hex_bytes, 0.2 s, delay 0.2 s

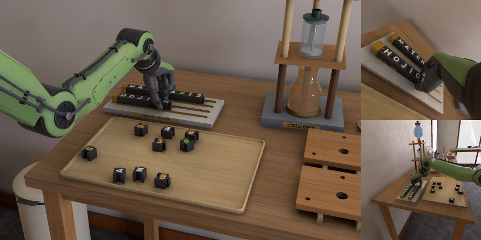R -50 561 1101, 18 98 -6, 32 0 95, 15, tips 14 27 124, 15 69 125, 6 45 62, -10 43 56. Base. Camera 596, 0 49 87, 100 0 0

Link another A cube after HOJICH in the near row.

800800800800800800CE27FF7EE80080080080080080A81C8017F0823800800800
